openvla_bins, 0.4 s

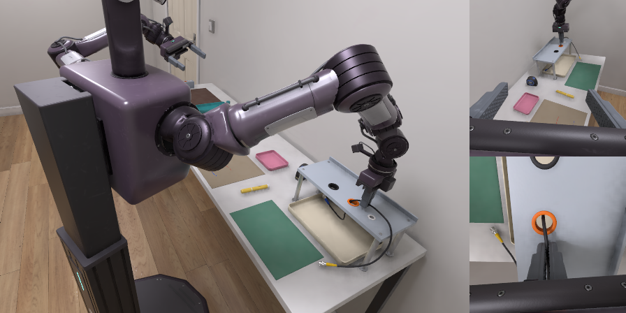R 394 139 844, -7 84 54, 82 -25 51, 4. L -163 -371 1088, 78 60 -20, -59 57 -57, 110. Base. Camera 719, 8 -84 -54

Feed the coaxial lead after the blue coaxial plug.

121 128 136 114 135 122 0 128 128 128 128 128 128 255 128 128 128
